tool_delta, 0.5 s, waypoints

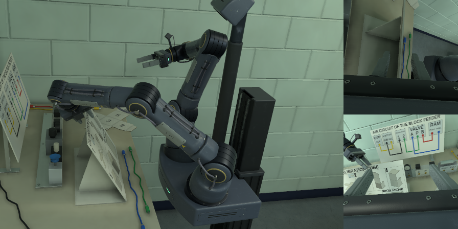R -78 521 1640, -91 26 -31, -28 14 95, 110. L -271 676 1347, 27 71 65, 84 -50 20, 41. Base. Camera 1788, 4 42 91, 99 -10 0

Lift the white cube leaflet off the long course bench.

R500500500500500500500 L493500527499501500459 B500500500
